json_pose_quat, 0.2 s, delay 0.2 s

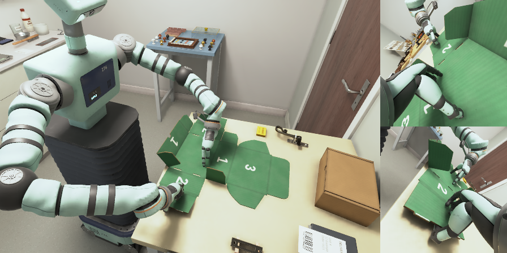R 512 -237 4, 8 10 -99, 25 96 12, 30, tips 13 10 91, 13 68 91, 5 37 63. L 550 -7 11, 0 -1 -100, -17 99 -1, 61, tips 13 11 102, 13 -88 104, 5 -37 63. Base. Camera 700 -616 677, -26 73 -63, 94 35 1
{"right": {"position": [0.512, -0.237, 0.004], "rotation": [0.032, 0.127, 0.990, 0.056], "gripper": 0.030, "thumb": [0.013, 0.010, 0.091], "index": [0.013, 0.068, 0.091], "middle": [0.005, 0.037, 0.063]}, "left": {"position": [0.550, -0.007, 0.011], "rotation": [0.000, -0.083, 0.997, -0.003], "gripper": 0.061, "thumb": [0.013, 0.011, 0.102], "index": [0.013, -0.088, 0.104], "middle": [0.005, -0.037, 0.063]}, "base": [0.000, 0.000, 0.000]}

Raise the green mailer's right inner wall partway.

{"right": {"position": [0.516, -0.224, 0.032], "rotation": [0.031, 0.128, 0.990, 0.057], "gripper": 0.029, "thumb": [0.014, 0.011, 0.090], "index": [0.013, 0.069, 0.092]}, "left": {"position": [0.549, -0.006, -0.005], "rotation": [-0.002, -0.084, 0.996, 0.001], "gripper": 0.046, "thumb": [0.016, 0.005, 0.103], "index": [0.014, -0.074, 0.107]}, "base": [0.000, 0.000, 0.001]}
